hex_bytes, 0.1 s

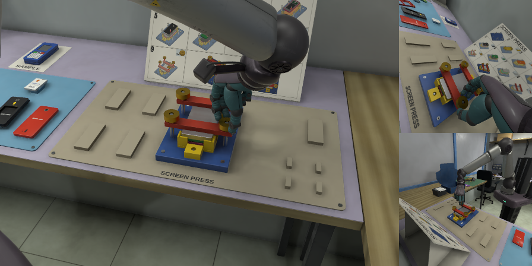R 60 424 576, 0 100 0, -36 0 93, 31, tips 15 24 124, 24 70 125, 6 70 125, -10 40 66, -21 39 60. Camera 503, 1 62 78, 100 -2 0

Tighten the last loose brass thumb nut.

800800800800800800E607FF7E6805800800800800800800800800800800800800
